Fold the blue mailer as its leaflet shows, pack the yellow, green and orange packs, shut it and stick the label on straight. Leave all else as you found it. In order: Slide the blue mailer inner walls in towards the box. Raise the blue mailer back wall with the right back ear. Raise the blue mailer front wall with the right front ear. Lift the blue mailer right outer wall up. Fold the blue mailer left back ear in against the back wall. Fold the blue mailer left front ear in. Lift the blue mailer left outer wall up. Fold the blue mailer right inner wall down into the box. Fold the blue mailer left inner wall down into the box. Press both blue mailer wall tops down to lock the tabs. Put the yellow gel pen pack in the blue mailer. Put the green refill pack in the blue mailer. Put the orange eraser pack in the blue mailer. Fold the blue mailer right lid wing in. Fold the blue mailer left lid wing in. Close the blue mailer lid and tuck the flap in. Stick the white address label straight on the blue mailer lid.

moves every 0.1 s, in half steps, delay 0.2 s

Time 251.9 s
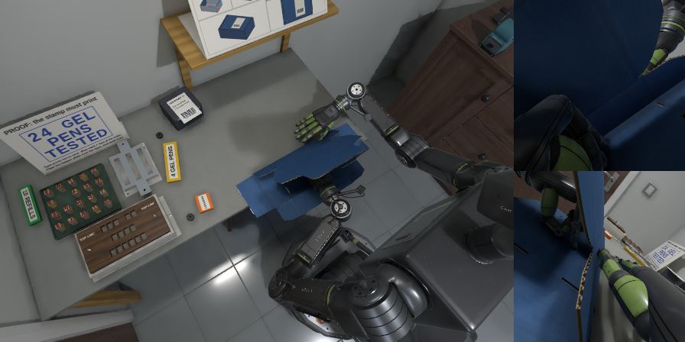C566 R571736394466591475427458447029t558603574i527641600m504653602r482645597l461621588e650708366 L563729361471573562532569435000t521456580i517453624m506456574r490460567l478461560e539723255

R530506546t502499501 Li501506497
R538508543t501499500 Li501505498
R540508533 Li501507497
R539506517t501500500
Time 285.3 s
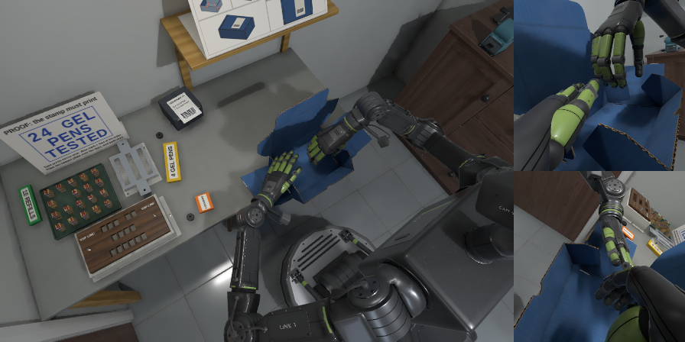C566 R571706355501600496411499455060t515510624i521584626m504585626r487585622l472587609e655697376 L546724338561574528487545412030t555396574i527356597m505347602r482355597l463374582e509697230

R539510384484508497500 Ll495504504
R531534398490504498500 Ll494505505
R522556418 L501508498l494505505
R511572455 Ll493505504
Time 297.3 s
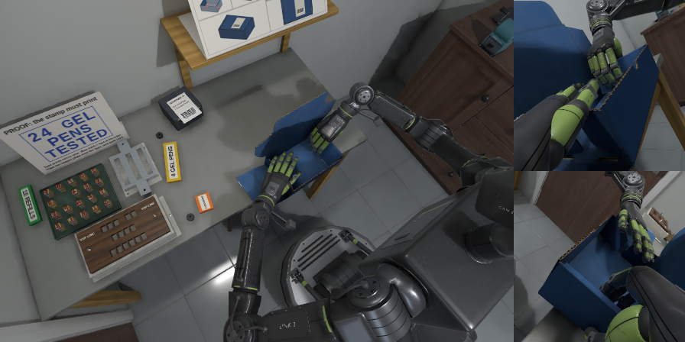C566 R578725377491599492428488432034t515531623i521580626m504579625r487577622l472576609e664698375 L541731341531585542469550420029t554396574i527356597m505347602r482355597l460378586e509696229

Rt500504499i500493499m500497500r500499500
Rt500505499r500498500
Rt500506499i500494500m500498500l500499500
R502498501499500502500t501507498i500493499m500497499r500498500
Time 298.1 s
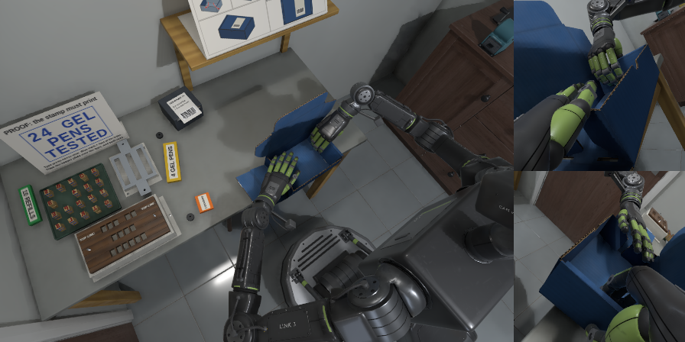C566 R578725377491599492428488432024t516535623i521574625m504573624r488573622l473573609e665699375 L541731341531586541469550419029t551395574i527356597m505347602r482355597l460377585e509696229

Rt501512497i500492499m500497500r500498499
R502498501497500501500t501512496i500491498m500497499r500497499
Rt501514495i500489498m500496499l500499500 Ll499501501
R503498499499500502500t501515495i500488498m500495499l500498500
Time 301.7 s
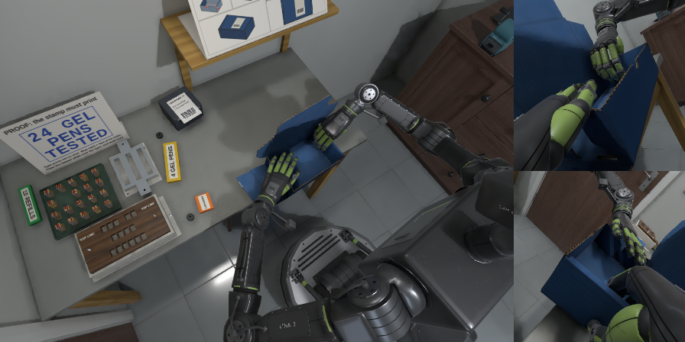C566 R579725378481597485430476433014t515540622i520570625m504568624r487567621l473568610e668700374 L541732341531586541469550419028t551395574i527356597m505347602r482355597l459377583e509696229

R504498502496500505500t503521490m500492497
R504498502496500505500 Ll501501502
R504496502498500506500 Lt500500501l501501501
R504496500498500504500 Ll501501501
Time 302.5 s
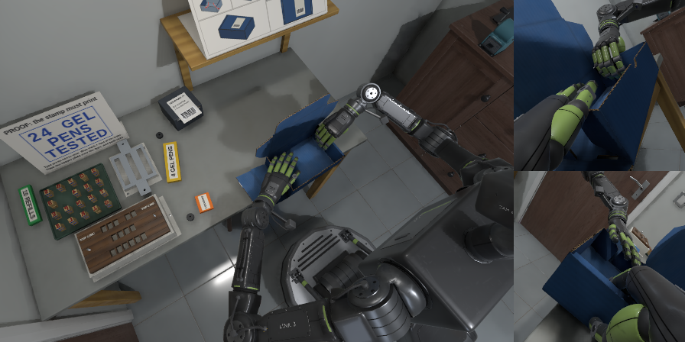C566 R580725379476595481431470434008t515544621i521567625m504566623r488565620l473567610e670702373 L541732341531586541469550419028t551395575i527356597m505347602r482355597l460377585e509696229

R500500500 Lt502501500
R501508498 Lt502501500l500503503
R501514498 L502496494t501500500
Rt504518492i500487497m500495499l500499500 L500478491l500502502
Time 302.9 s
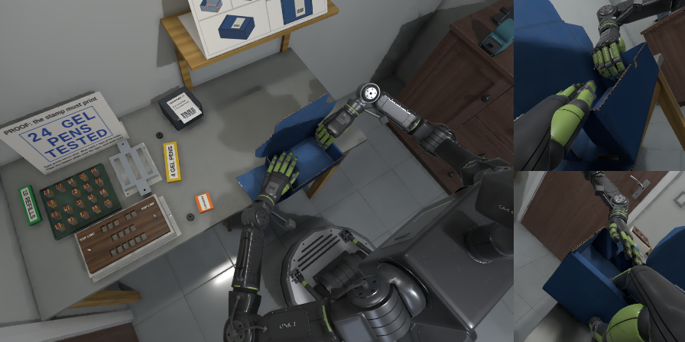C566 R580725379477595481431470434006t515544621i521566624m505564623r488563620l473567610e670701373 L541732341531586541469550419028t550395574i527356597m505347602r482355597l460376585e509696230

Rt503512496i500491498m499497500 L495456487l500499499
Rt503515494i500489497m500495499 L488440482501502503500t502501500l500498498
R504504495500502500500t504518491i499487496r500498500 L478446466500506504500t504501500
R509504489500506500500t504520490i499486496m500494498 L458466440497514507500
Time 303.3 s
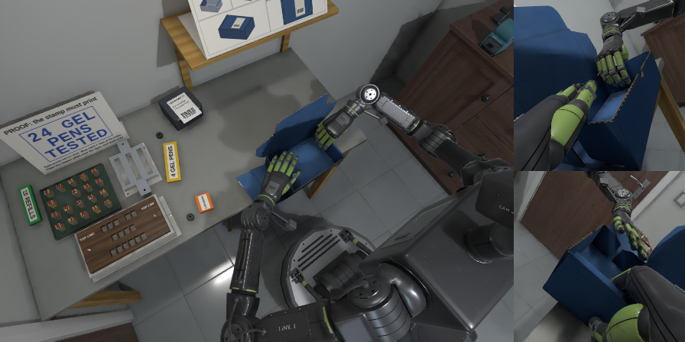C566 R580726379476595481431470434006t515544622i521565625m504564624r488563620l473566610e670702372 L540726339531586541469550419028t551395574i527356597m505347602r482355597l460378586e507693228

R512504481500508500500t504521490i499485495m500493497r500497499l500498500 L441482420496518509500
R514502478500508500500r500496499 L433488412498520510500
R513504480500508500500 L432490410498522510500t501500500e499442447
R508510491 L434490410495522511500
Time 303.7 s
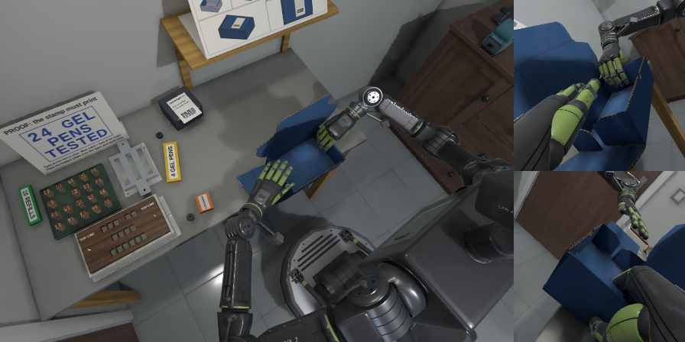C566 R581726377475595482429470437005t515544621i521565624m504564623r488563620l473565610e673703371 L530719326530588536458546422029t555396574i527356597m505347602r482355597l460377585e505684219

R503514497 L433488412495520511500t501500500
L432490411495520511500t499500500
L434492415495520511500t499500500
L442494427496518509500
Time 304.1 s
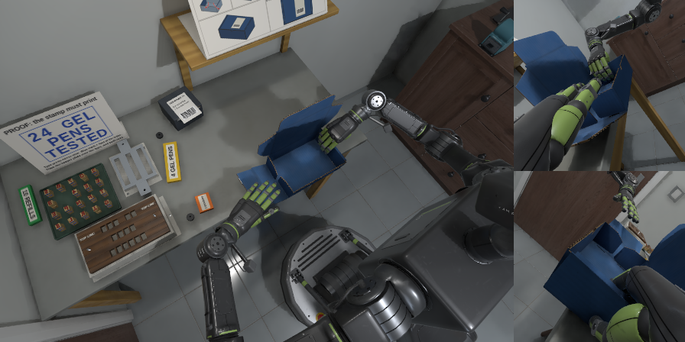C566 R583727375474595483427470439004t515545621i520564624m504563623r487562620l473564610e676704370 L517717309528591530444541428030t557396574i527356597m505347602r482355597l460377585e506671208

L459494445497514507500
Rt504519491i500486496r500496499 L480496472
hold
hold
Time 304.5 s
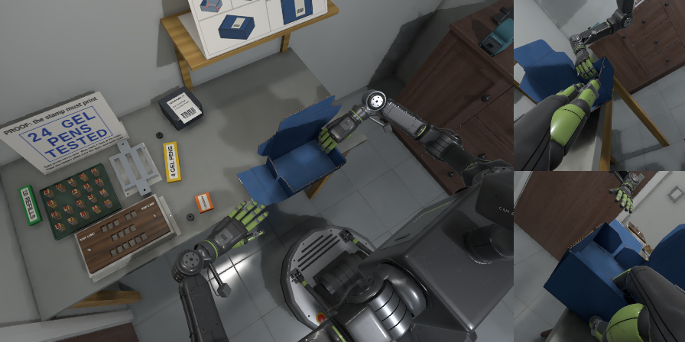C566 R583727375474595483427469439004t515545621i520564624m504563623r487562620l473564610e676704370 L504716292525594525432535435030t556396574i527356597m505347602r482355597l460377585e506661204

hold
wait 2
L503498499
hold
hold
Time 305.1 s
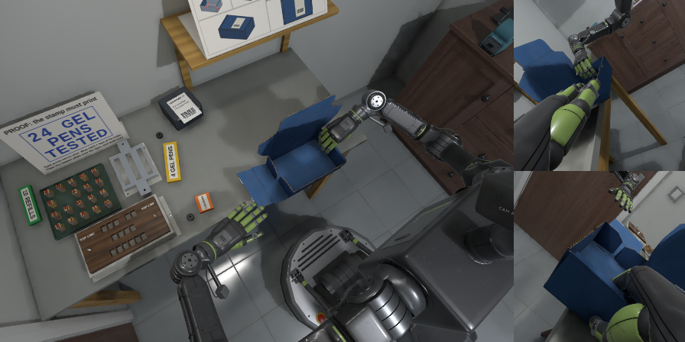C566 R583727375474595483427469439004t515545621i521564625m504563623r487562620l473564610e676704370 L504716292525594524432535435030t556396574i527356597m505347602r482355597l460377585e506661204

hold
Lt501501500i500501501
Rt504518492r501495498 Lt515514508i498507508m500504504r500501502
Lt523541526i496519518m500517514r501509509l501502503
Lt507569541i495528521m499533520r503522518l504505506
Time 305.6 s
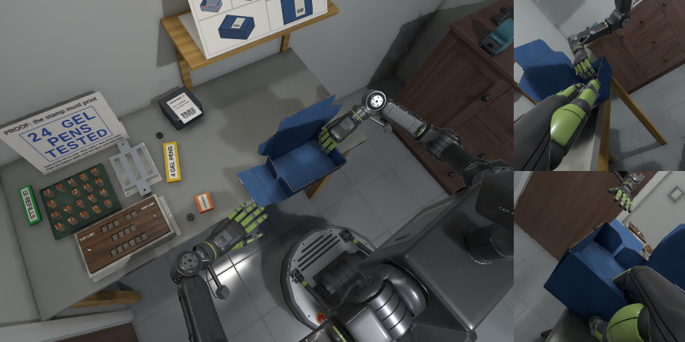C566 R583727375474595483427469439004t515545621i521564625m504563623r487562620l473564610e676704370 L504716292525594524432535435030t556396574i527357597m505347602r482355597l460377585e506660204

Lt466587543i496527518m499537517r504529519l508511511
R503514497 Lt441576524m500523509r503520512l510516514
Lt455545507i499510504m500514503r502515507l507512510
Lt479523497i500505502r501510503
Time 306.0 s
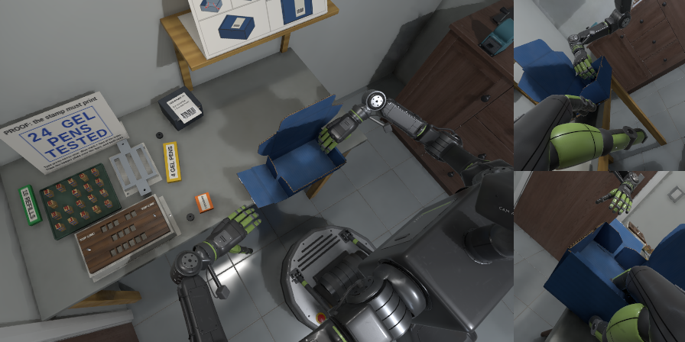C566 R582726375474595483427469439004t515545621i521564625m504563623r488562620l473564610e676704370 L504716292525594524432535435078t554478623i522388621m504384624r486381617l467385594e506660204

Lt493509498
Lt493504499l501500500
hold
L499500502t497497501i500504501m500504500r500504500l500504502
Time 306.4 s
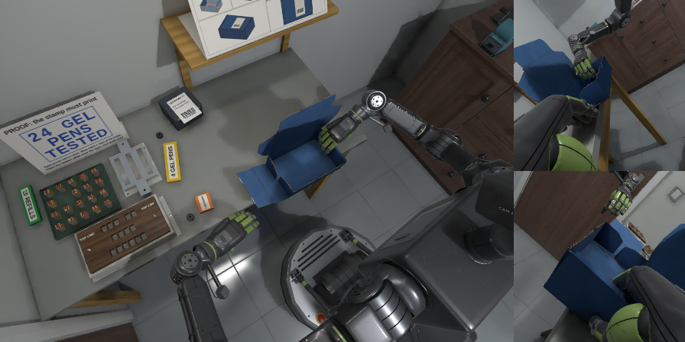C566 R583726375474595483427469439004t515545621i521564625m504563623r488562620l473564610e676704370 L504716292525594524432535435096t520512623i521394624m504393625r487393621l472398603e506660204

R501514498500500496500 L488506517501498498500t499486501i500516501m500513500r500513500l500510505
R501512498503500493500 L477512538503494497500t500484501r500512500l500505503
R501512498504500491500 L468518558504492495500t500488500i500505500m500512500r500511500l500504502
R502512496503500493500 L465522570505490493500i500502500m500505500e492576560
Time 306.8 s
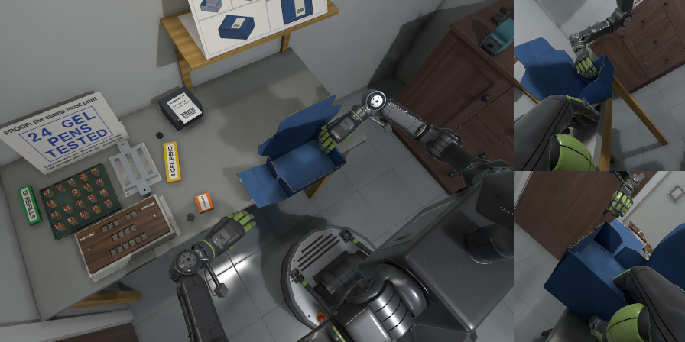C566 R582726375475596484427471439004t515545621i521564625m504563623r488562620l473564610e676704370 L502717294526593525433536435087t515505624i521406625m504402625r487402622l473406607e506663205

R503512499502500494500 L469520572507490494500t500496498i500496501m500488500r500492501l499493497
R503514499 L477516564506490496500t500488498i500492501m500488501r500484500l499487494
L502508551t500501500i500501500m500504500r500503500l500502501
L528496541m500511499r500509499l500504502
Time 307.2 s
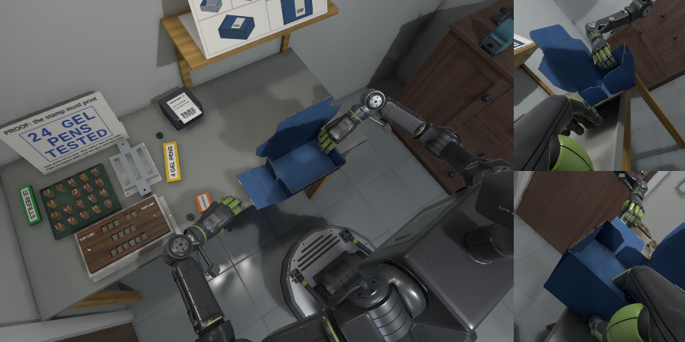C566 R582726375479597486426475438004t516545622i521564625m504563623r488562620l473564610e675702371 L495721308528591531440542432075t515494625i521406626m504401626r487403622l472404606e504679216

L541476535503502497500i500507499m500510499r500510499l501508504
L543460532507504494500t500493500i500497500m500497500r500500499l500501500
L543450532510508491500t501481498i500502501m500498500
L542450534510512491500t501478498i499505501m500501500
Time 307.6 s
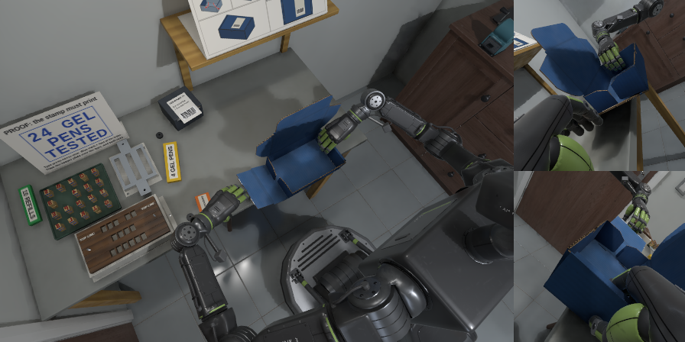C566 R582726375479597486426475438004t516545622i521564625m504563623r488562620l473564610e675702371 L501719317530590533441545432071t515495625i521410626m504409625r487409621l472407608e504684222

L545458537508516492500t499509500i500501499m500504500r500503500l500502501
L550468539507518494500i500500499m500504500l500502501
Rt504517492 L554480541503522497500e495512552
L555488544500524500500
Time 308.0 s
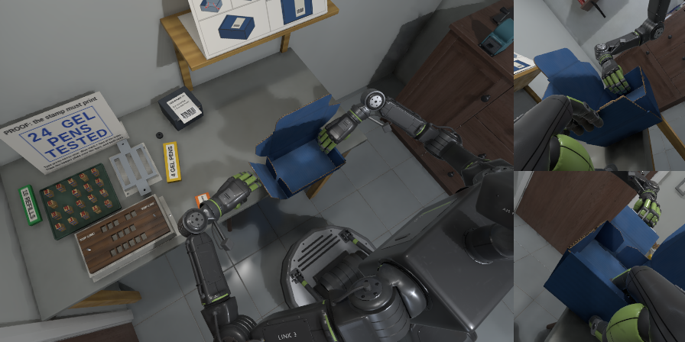C566 R582726375479597486426475438004t516545622i521564625m504563623r488562620l473564609e675702371 L510710325538585536438552441059t515485625i521411626m504410625r487409621l472407608e504686227

L556492546500522500500l501501500
L559494545500520500500
L558502543499514502500
L558510538l500499500
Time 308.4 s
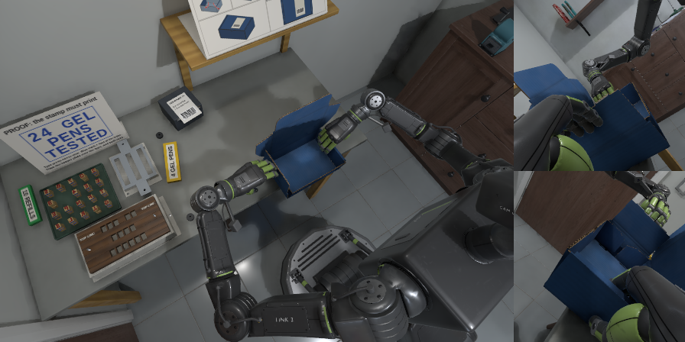C566 R582726375479597486426475438004t516545621i521564625m504563623r488562620l473564610e675702371 L521707333544585530431553451069t514495625i521411626m504412625r487410621l472408608e503689240

L554516532498500504500m500499500
L547522527498498506500t501499500i500499500m500501500r500502500l500502501
L538530523493498512500t501497500i500501500
L529540519487500520500t501492500i500504500m500502500r500507500l500505501
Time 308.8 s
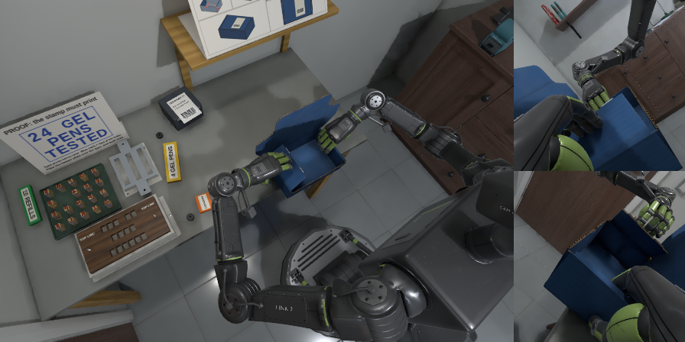C566 R582726375479597486426475438004t516545622i521564625m504563623r488562620l473564610e675702371 L534710341544586527427552455068t514495625i521413626m504412625r487410621l473408608e505693249

L519536512488502523500t501482499i500510500m500504500l500506500e493488521
L510526507489502521500t502470495i500516498m500509499r500506500l500506500
L505520504489504521500t502470494i500517498m500511499r500505500l500505500
L507522505487506520500t501476495i500515498m500510499r500505500l500505500
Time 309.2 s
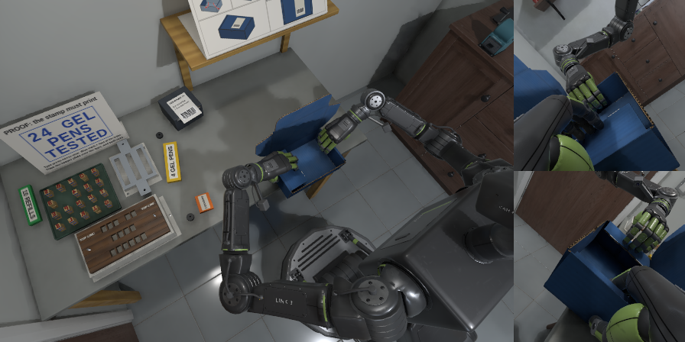C566 R582726375479597486426475438004t516545621i521564625m504563623r488562620l473564609e675703371 L539717344532593520421537452053t516485624i521418626m504416625r487417621l473415609e505693253

L508524506488506519500t500482496i500510498r500508500l500507500
L507528505489506519500
Rt504516493m500494498r500495498 L506532502489508519500t500484497i499507499m500502500
L504530502489508519500t501479495i499509499m500506500r500506500l500506500
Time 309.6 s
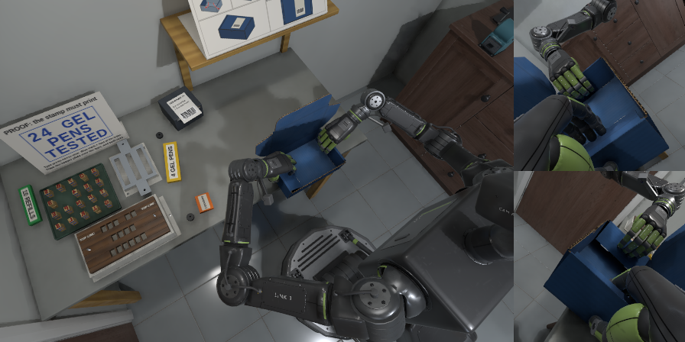C566 R582726375479597487426475438004t516545622i521564625m504563623r488562620l473564610e675703371 L537720344519598511415522452034t517476623i521428625m504427624r487423621l473422609e504689258

L503522503490506518500t501479494i500509499m500506499
L501510507492504514500t501478493i500509498m500507499r500506500l500506500
L502506510493504510500t500478493i500508498m500506499r500504500l500505500
L500506511495502511500t500478493i500510498r500504500l500504500
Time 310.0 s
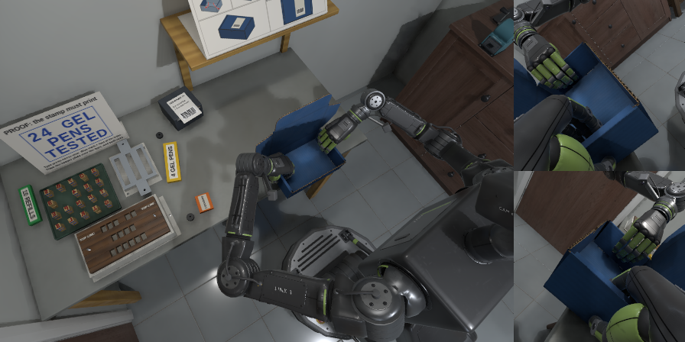C566 R582726375479597486426475438004t516545622i521564625m504563623r487562620l473564609e675703371 L536725344505600503411506455021t517470622i521436623m504432624r487431621l473428609e503687262

L499506506498502506500t500476492i500511498m500504500r500503500l500503500
L499506502502502496500t500475490i499513497m500505499r500503500l500503500
L496506500504504491500t500473489i499515496m501507499r500503500l500503500
L494508499505504489500m501507498
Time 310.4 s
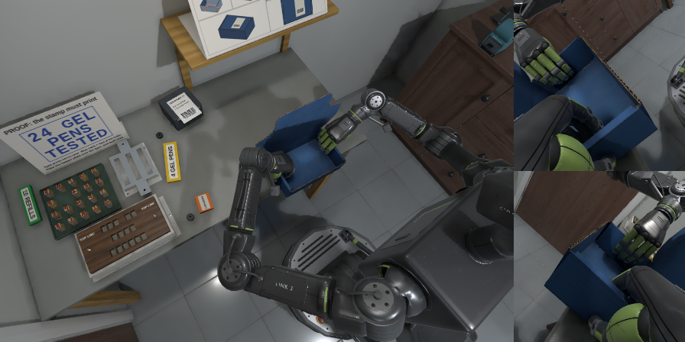C566 R583726375479597486426475438004t516545622i521564625m504563623r487561620l473564609e675703371 L535725345498600499410498457018t518468623i521436624m504436624r487436621l472434609e504686266

L496508498505502489500
L496506498504502491500
L494506498504502491500
L494506498504502491500t500477490i499516494m500507497r500501500
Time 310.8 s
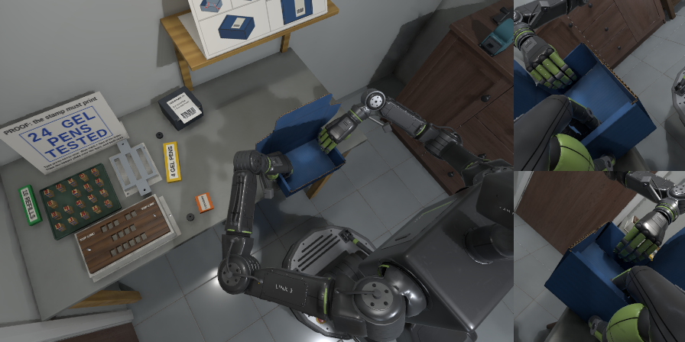C566 R583726375479597486426475438004t516545622i521564625m504563623r487561620l473564610e675703371 L534725344506600503409506458015t518466622i521436625m504437624r487438621l472437609e504687264

L496506498503502493500
Lt500477491i499518494m500509497r500504500l500503500
hold
hold
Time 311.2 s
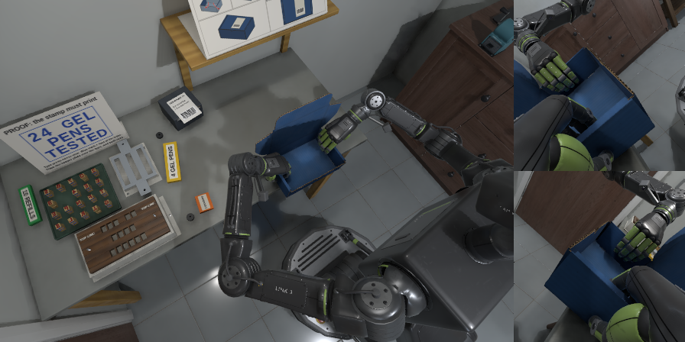C566 R583726375479597486426475438004t516545622i521564625m504563623r487561620l473564610e675703371 L534725344511599505409512460011t518463621i521437624m504438624r487439621l472437609e504688262

Rt502516493i500486495r501495498 Lt500479491i500514495m500505499r500502500l500502500
Ll500502500
hold
R496512505 L499504508
R488510517 L492504518
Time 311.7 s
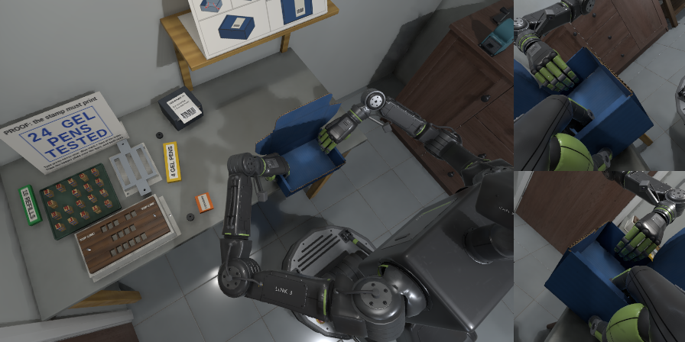C566 R583726375479597486426475438004t516545622i521564625m504563623r488561620l473564610e675703371 L533725344511599505409512460004t518460621i521441624m504442623r487443622l472441609e504688262

R479508532 L484502532
R472506545498498499500 L476502544m500506498r501505498
R467502551 L472502549500498500500
R466500553 L472502549
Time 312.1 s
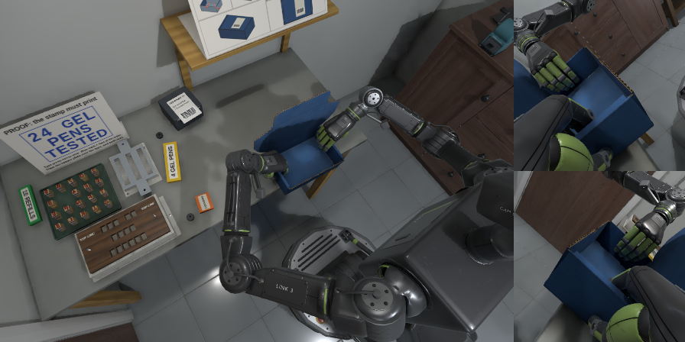C566 R581726379479597486426475438004t516545622i522564625m504563623r488561620l473564609e671702372 L531725347511599505409512460004t518460621i522441624m504442624r487443622l472441609e505688265

R468498549 L471500546500498500500
R469496547502498501500 L472500545t500480491m501506497r500503499
R472494540t502518492i499486495m500494498l500499500 L477500538501498498500
R478494530 L484500528
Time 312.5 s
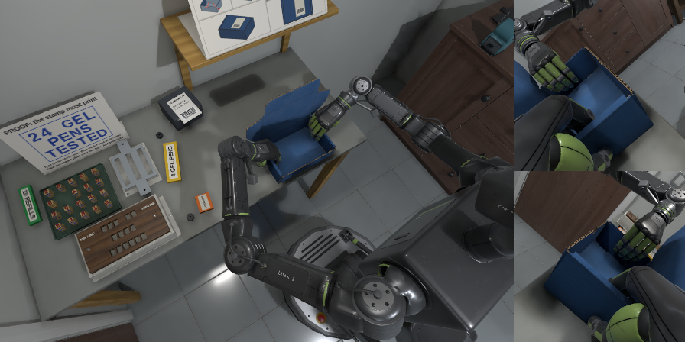C566 R574726390480597485426475437004t516544622i522564625m504563623r488561620l473564609e660698376 L525725357511599505410512459003t518460621i522441624m504442624r488444621l472441609e507685276

R489496515500500500500 L491502516502498501500
R497502503t502516493i499488496m500495498r500496498 L498506506t499483493i499513495
Rt501507497i500495498m500498499r500498499 Lt499493498i499505499m500502499r500501500
Rt500499500i500501500m500501500r500501500l500501500 L501506498t500501500i500499500m500499500r500499500l500499500
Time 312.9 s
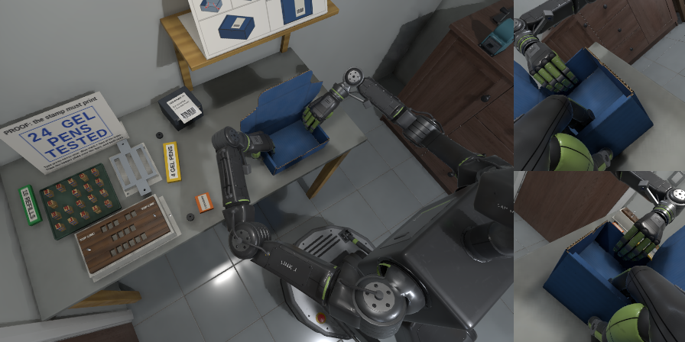C566 R569726397481597485427476436004t516544622i522564624m504562624r488561620l473563609e653694378 L521725364511599505410512458003t518460621i522441624m505442624r487444621l472441609e510683283

Rt500497500i500503500m500503500r500503500l500503500 Lt500502500i500497500m500497500r500497500l500497500
Rt500496500i500505500m500505500r500505500l500506500 Lt500504500i501495500m500495500r500496500l500495500
Rt500480501i500513500m500514501r500512501l500513500 Lt499516501i500486500m500487500r500487500l500484500
Rt499475501i500510500m500510501l500510500 Lt498519502i500487501m500487501
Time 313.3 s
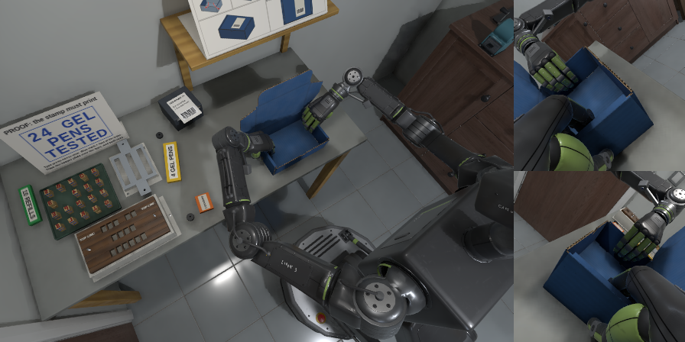C566 R569726397480597485427476436008t516542622i521566625m504564624r488562620l473564610e652694378 L521726364511599505410512458007t518462622i521439624m505441624r487443621l472440609e510683283

Rt499482501i500504501m500504501r500507501 Lt498513502i499493501r500490500
Rt499494501i500498501 Lr500493500l500496500
Rm500499501r500501501
R501496498l499501500 L499496497
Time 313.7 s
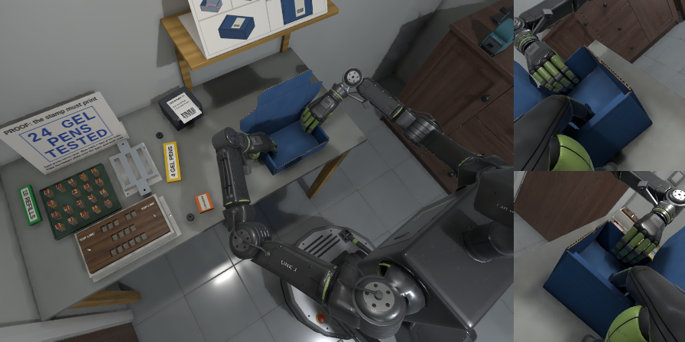C566 R569727397480597485427476437041t515519624i521577625m504575625r488574621l473576610e652695377 L521726364511599505410512458038t516479624i521426625m505427624r487430622l472425609e510684283

R504466495507510488500 L497468497498494506500t499501500i500499500e487478494
R506426492518520473500 L493432495492486514500
R512408492519522471500 L490414489491484516500
R519416497515520476500 L483420484493486512500
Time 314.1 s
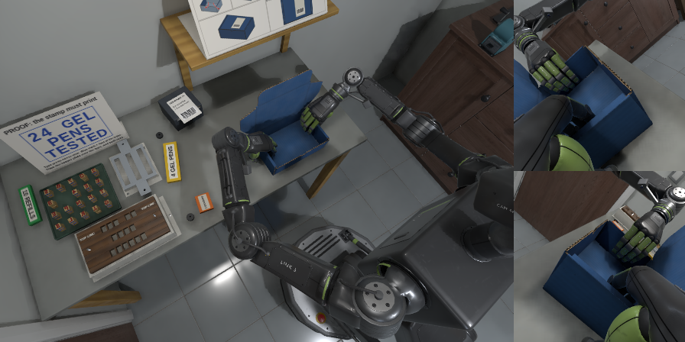C566 R569724397484598487424479438040t515519624i521574626m504574626r488575622l472577610e653694378 L521724364510599504411511456039t516480624i521426626m505426625r487425622l472423610e509682282

R517452501508512486500 L485456489497492507500
R510494502 L492498494
R504520502501500498500 L497520497
R504520502 L497518497
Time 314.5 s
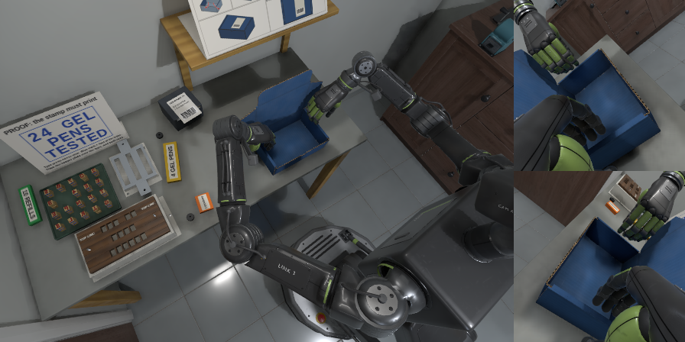C566 R573708397500600500415500448040t515519625i521574626m504574626r488575622l472577610e655686383 L517709362500600500415500447040t515481624i521425626m505426625r487425622l472423610e505674280

R504516500 L499514497m499499501
R506520501 L497520497
R506520501 L497520497
R506520502i499500500m501500501 L497520497
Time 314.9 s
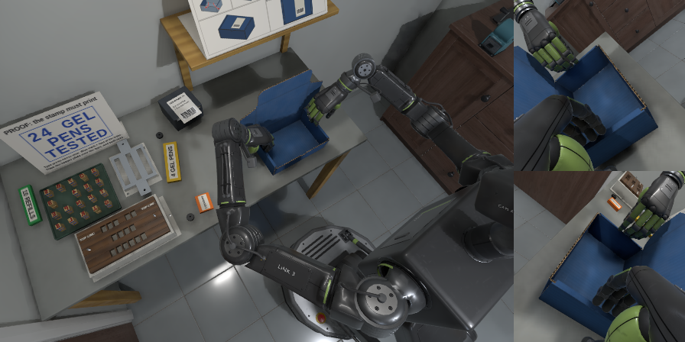C566 R573711397499600501415500448040t515519625i521574626m504574625r488575622l472577610e656687382 L517712361500600501415501447040t515481624i521425626m504426624r487425622l472423610e505676280

hold
Rm500501502 Li500501499m500498503
Lm500497503
Li500501500m500497504
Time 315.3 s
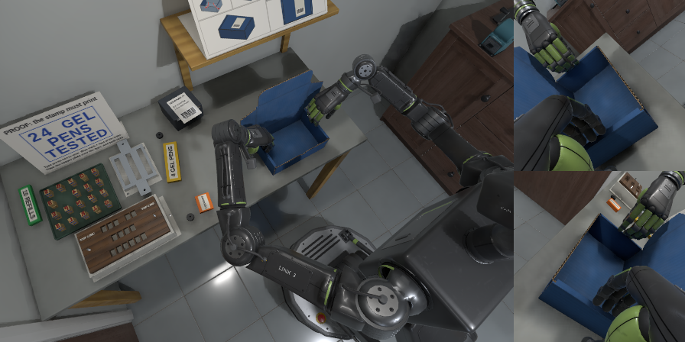C566 R574712397498600501415499448040t515519625i521574626m504574624r488575622l472577610e656687382 L517712361501600502415502448040t515481624i521425626m504427623r487425622l472423610e505676279

Ri500500499 Lm500496504
R504518502 L497522497
R504526502m500501503e504500500 L497530497
R504530502 L497536497m500495504
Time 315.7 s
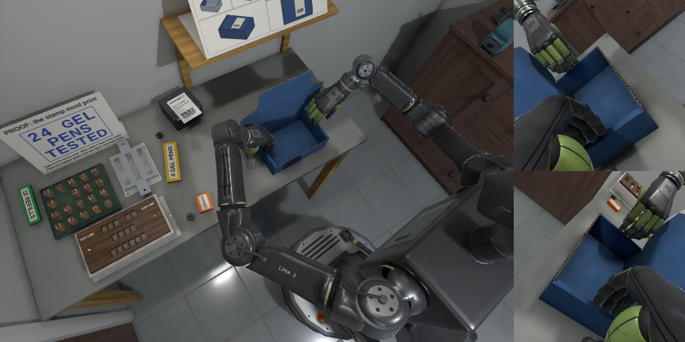C566 R574712397498600500415499448040t515519625i521575625m504574624r488575622l472577610e656687382 L517712361501600502415502448040t515481624i521426625m504427624r487425622l472423610e505676279

R504530502 L499536497
R502530501i500500501 L500536500m499493505
R500528500m501503504 L500536500m499492505
R500526500m501505505 L502532501m499490505
